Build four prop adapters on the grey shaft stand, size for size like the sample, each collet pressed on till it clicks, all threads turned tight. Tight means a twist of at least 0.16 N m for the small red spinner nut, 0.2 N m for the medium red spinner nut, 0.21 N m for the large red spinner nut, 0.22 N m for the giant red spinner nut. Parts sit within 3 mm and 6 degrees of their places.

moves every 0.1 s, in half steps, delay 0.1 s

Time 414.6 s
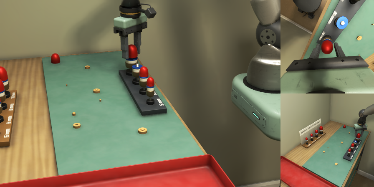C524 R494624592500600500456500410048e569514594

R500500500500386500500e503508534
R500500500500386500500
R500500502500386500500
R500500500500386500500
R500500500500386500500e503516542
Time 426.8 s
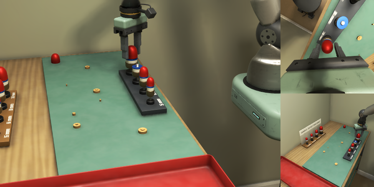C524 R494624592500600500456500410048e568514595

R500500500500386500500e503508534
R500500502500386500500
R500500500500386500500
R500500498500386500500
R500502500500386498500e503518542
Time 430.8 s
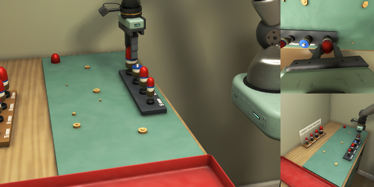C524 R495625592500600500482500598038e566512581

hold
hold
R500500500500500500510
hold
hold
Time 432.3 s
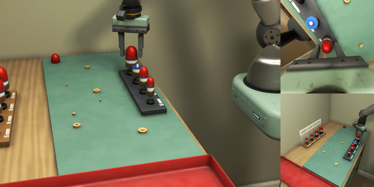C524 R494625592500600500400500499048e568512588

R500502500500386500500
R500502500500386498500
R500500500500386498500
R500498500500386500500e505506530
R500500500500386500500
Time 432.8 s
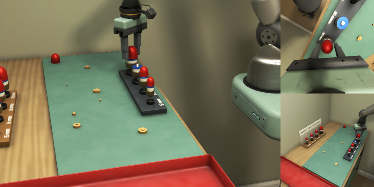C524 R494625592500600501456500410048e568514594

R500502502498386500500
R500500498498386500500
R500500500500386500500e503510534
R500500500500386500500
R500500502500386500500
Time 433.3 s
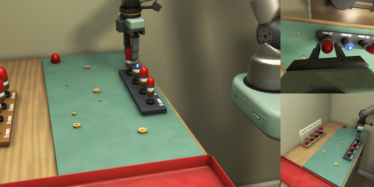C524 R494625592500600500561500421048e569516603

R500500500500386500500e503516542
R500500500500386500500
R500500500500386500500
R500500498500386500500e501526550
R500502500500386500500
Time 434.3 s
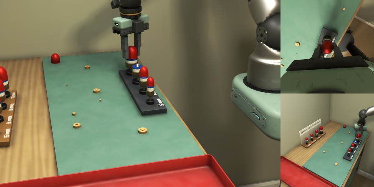C524 R495625592500600500575499566038e569526622

R500500500500552500500e502486482
R500500500500594500500
R500500500500610500500
R498500500500614500500
R498500500502614500500e499478452
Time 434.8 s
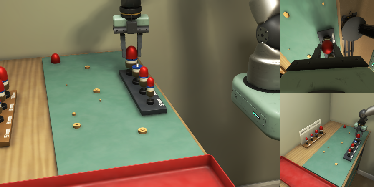C524 R495625592500600499599500489038e569520612

R498500500502616500500
R498500500500614500500
R498500500500614500500
R498500500500614500500e497488466
R498500500500614500500
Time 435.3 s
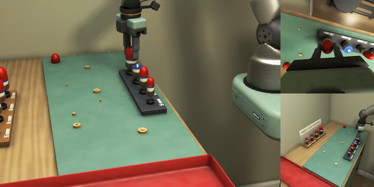C524 R495625592500600500534500406038e569515600

R498500500500616500500
R498500500502616500500
R498500500500614500500e498494478
R498498500500614500500
R498498500500614500500
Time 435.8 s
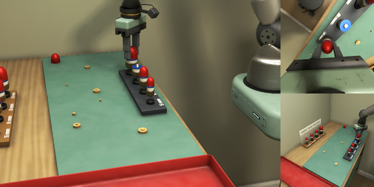C524 R495625592500600500431500428038e568513592

R498498500500614500500
R500498500500616500500
R500500498500618500500e498498484
R500500500502616500500
R498500500500616500500
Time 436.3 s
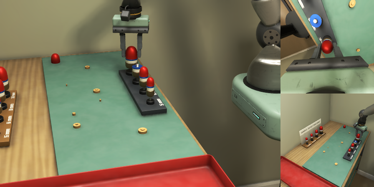C524 R495625592500600500404500529038e567512587

R498500498500616500500
R498500500500618500500
R500500502500616500500
R500500502500608500500e498500490
R500500500502566500500
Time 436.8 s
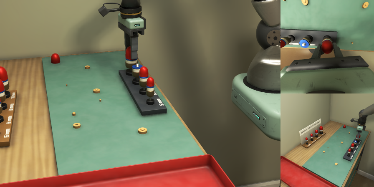C524 R494625592500600500481500598039e566512582

R500500500500522500500
R500500500500504500500
hold
hold
R500500500500500500512
hold
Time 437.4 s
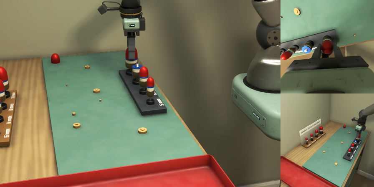C524 R494625592500600500491500600038e566512581

hold
hold
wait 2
R500470500
R496442504500494500500
R470444519500464498500
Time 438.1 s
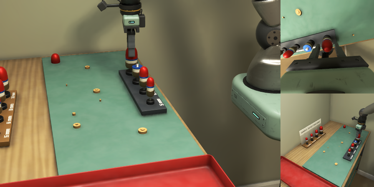C524 R494618592500600500489500599050e569511581

R437462533502432494496
R417486544504412492500
R413500548504402494500
R411510552504398496500e429550549
R409514552506398496500e433554549
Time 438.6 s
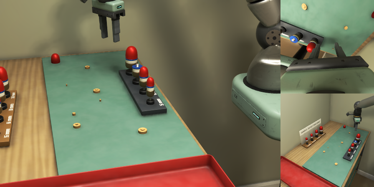C524 R472614604504600505419500558050e553520590

R409514552506398498500e437556543
R409516548506398500500e443558541
R411520550508398502500e449562541
R409524552508398504500
R409526550506398504500
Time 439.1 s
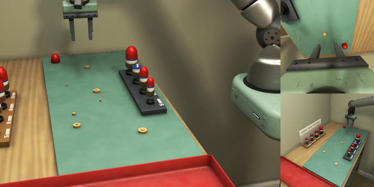C524 R447619618496599512407500464046e537538602

R411530550506400506500
R413536546506404506500
R421542541504412506500
R445546529502438506500
R470540515502468506500
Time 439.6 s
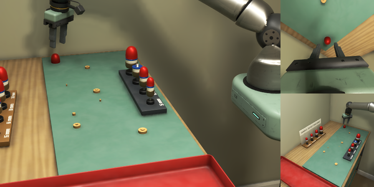C524 R426630630484598507463500407046e524562610

R488522502502486504500
R496508500
hold
hold
hold
hold
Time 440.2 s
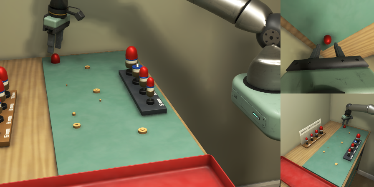C524 R424632631482598506469500405046e523564611

R498514498
R498530496
R500536496
R500532498
R500526500
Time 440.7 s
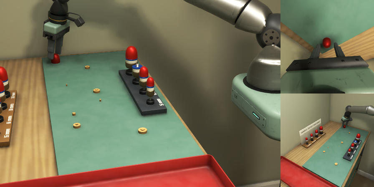C524 R424639630482598506469500405046e523566611

R500520500
R500512502
R500508502
hold
hold
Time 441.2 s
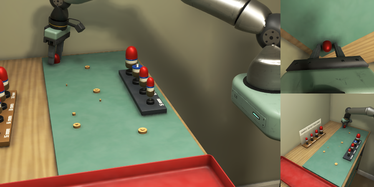C524 R424643630482598506469500405046e522567611

R500500500498500500460
R500500500498500500460
R502500500500500500460
R500500498500500500490
R500500500500500500490
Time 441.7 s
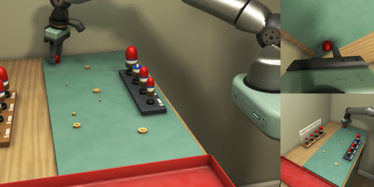C524 R424643630482598506469500405031e522567612

R500500500500500500490
hold
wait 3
R514478488e514472508
R532454475500498500500
R555442457500496500500
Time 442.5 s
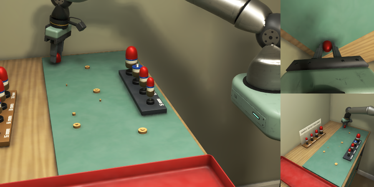C524 R428638628481598506469500405031e526560613

R575450441500494498500
R587452432500494498500
R589454430498494500500
R589458430498494500500
R591460430500496498500e572424473
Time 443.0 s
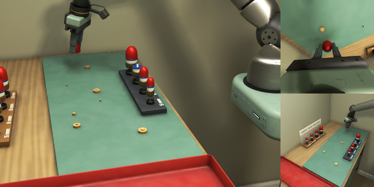C524 R451625610481598505475500403031e546532608

R591462428500494498500
R591466428500494498500
R591470426498494498500
R591472426498494498500
R593478428500494498500
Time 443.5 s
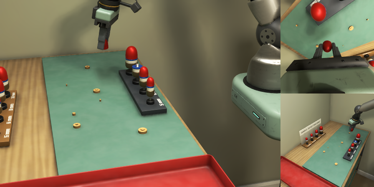C524 R476616590481598504480500402031e567515596

R593486426500494500500
R587502430500494500500
R577518439498494498500
R549534459
R522538482
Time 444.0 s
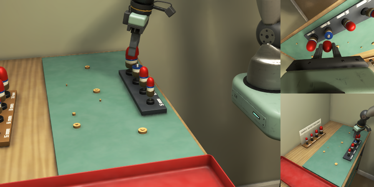C524 R498618573481598503485500401031e581507582

R506526494
hold
hold
hold
R500500500
R500504500
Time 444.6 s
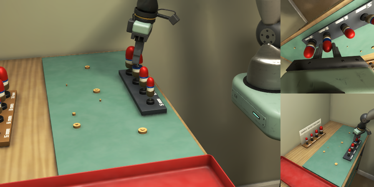C524 R499622572481598503485500401031e580508583

R498506500
R498508500
R500510500
hold
hold
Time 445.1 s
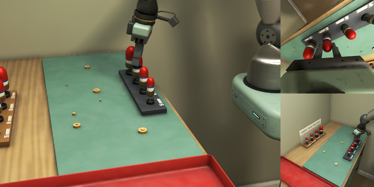C524 R499623572481598503485500401031e578508584

R500502500500514500500
R500502500500530500500e496502498
R500502500500534500500
R500502502500534500500
R500502500500534500500
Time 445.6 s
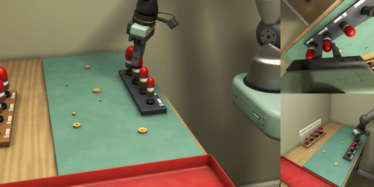C524 R499623572482598507465500407031e578508583

R500502502500536500500
R500502502500536500500
R500502500500534500500
R500502500500534500500
R500502500500536500500
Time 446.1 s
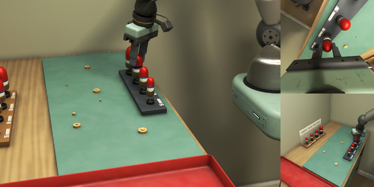C524 R499623573485598512436500423031e576509581

R500502502500536500500
R500502500500534500500
R500502500500534500500
R500502500500534500500
R500502500500536500500
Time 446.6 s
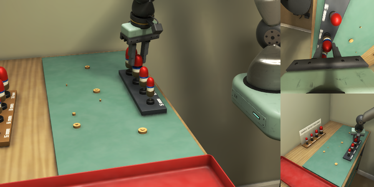C524 R499623573490598516414500449031e573509579

R500502500500534500500
R500502500500534500500
R500502500500532500500
R500502500500520500500
hold
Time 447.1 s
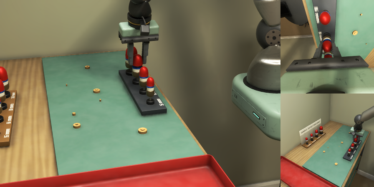C524 R499623573496598519403500477031e571510579

R500502500
hold
R500502500500500500510
hold
hold
hold
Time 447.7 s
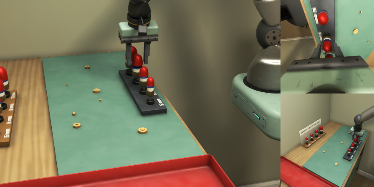C524 R499624573496598519402500478041e571510579

R500500500500492500500
R498500500498452498500e512498512
R498498498496410498500
R500498498496392498500
R500498496498388498500
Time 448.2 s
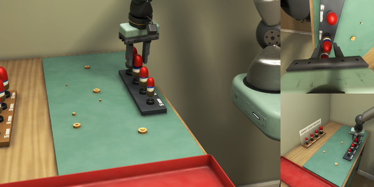C524 R499624573489599513423500436041e575509581

R498498498498388496500e513498530
R498498498498388496500
R500500500500388496500
R502500498500388496500e495512552
R500498498502388496500
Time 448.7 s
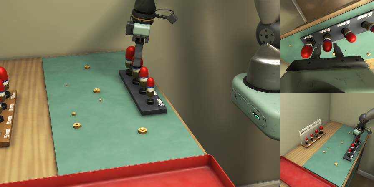C524 R499623572487599498520500402041e576510591

R502500500502388496500
R502500498502390496500e481528570
R502500500504388498500
R502500500504388500500
R502500500504388500500e475540562
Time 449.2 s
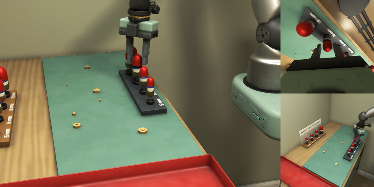C524 R500623572497600491596500472041e571518609

R500502502504390500500
R500502502504390500500
R502500500504388502500
R500500500504388504500
R500502500502390504500e479546546
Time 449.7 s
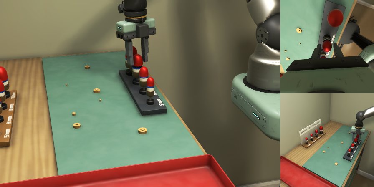C524 R500623572504600496569500572041e565529623

R500502500502390504500
R498502502500390504500
R500502498500388504500
R500502500500388504500
R500502500498398504460e487552538
